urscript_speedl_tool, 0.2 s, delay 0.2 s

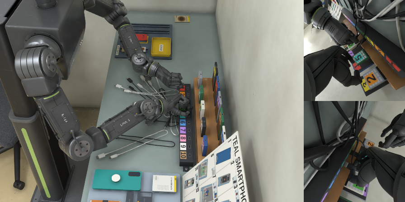R 159 1052 993, 91 34 -24, 26 -3 96, 4, tips 14 27 91, 16 49 92, 6 38 52, -9 36 47, -19 35 42. L 136 1004 1118, 98 14 13, -13 0 99, 13, tips 14 -22 90, 14 -57 92, 5 -37 62, -8 -34 55, -18 -33 50. Base. Camera 1109, 0 71 71, 100 0 0

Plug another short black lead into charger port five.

speedl(in_tool([-0.047, -0.018, -0.034, -0.03, 0.05, -0.03]), a=5) # right
rq_move(255) # right
set_thumb([0.000, 0.000, 0.000]) # right
set_index([0.000, 0.000, 0.000]) # right
set_middle([0.000, 0.000, 0.000]) # right
set_ring([0.000, 0.000, 0.000]) # right
set_little([0.000, 0.000, 0.000]) # right
speedl(in_tool([0.000, 0.000, 0.000, 0.00, 0.00, 0.00]), a=5) # left
rq_move(213) # left
set_thumb([0.000, 0.000, 0.000]) # left
set_index([0.000, 0.000, 0.000]) # left
set_middle([0.000, 0.000, 0.000]) # left
set_ring([0.000, 0.000, 0.000]) # left
set_little([0.000, 0.000, 0.000]) # left
set_base([0.000, 0.000, 0.00])
